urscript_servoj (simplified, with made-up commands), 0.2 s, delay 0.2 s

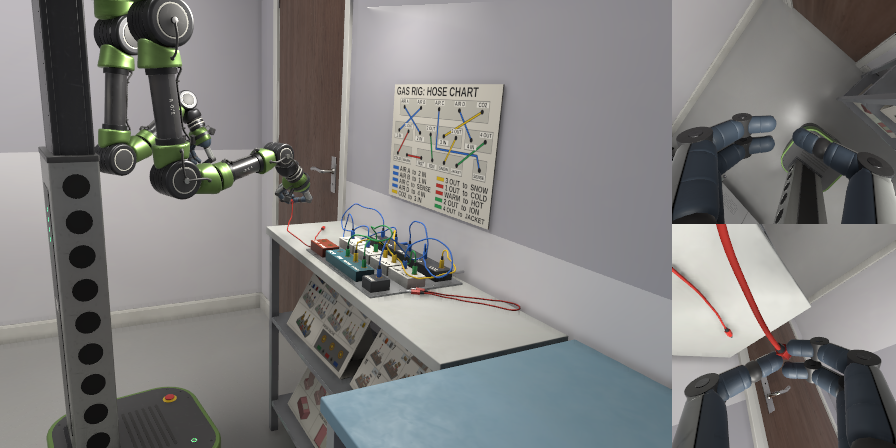R joints -13 -2 105 0 -57 -110, 548 -28 976, 25 68 -69, -79 56 26, 1, tips 0 -10 129, 12 11 132, -12 5 129. L joints 26 -14 140 27 -110 100, 358 342 1058, 11 33 -94, 48 -84 -24, 16, tips 0 17 130, 12 -16 131, -12 -16 130. Torso joints 743. Base. Camera -283 -1559 1334, 54 81 -24, 84 -54 3
right: servoj([-0.2213, -0.0406, 1.8395, 0.0048, -1.0013, -1.9240])
right: rq_move(254)
right: set_thumb([0.000, -0.010, 0.129])
right: set_index([0.012, 0.011, 0.132])
right: set_middle([-0.012, 0.005, 0.129])
left: servoj([0.4520, -0.2460, 2.4516, 0.4753, -1.9119, 1.7485])
left: rq_move(223)
left: set_thumb([0.000, 0.017, 0.130])
left: set_index([0.012, -0.016, 0.131])
left: set_middle([-0.012, -0.016, 0.130])
set_torso([0.743])
set_base([0.000, 0.000, 0.0000])

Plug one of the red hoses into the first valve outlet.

right: servoj([-0.0793, -0.0941, 1.9667, 0.1623, -1.1176, -1.6192])
right: rq_move(255)
right: set_thumb([0.000, -0.007, 0.127])
right: set_index([0.012, 0.003, 0.127])
right: set_middle([-0.012, 0.005, 0.128])
left: rq_move(222)
left: set_thumb([0.000, 0.018, 0.130])
left: set_middle([-0.012, -0.015, 0.131])
set_base([0.000, 0.000, -0.0001])
